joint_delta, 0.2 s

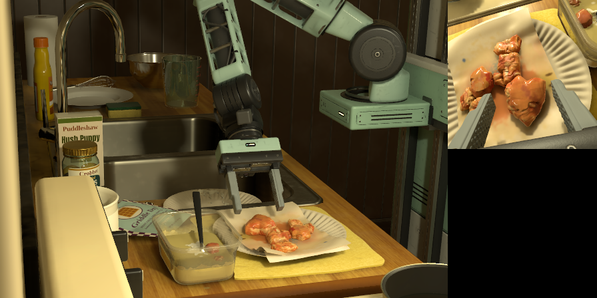R joints 26 57 52 132 -47 -5 144, 565 146 182, 2 71 -71, 100 -3 0, 66. Torso joints 772. Camera 959 1309 639, -26 -92 -28, -96 27 2

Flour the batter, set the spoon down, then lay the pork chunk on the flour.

R444511446485490456511500 T502
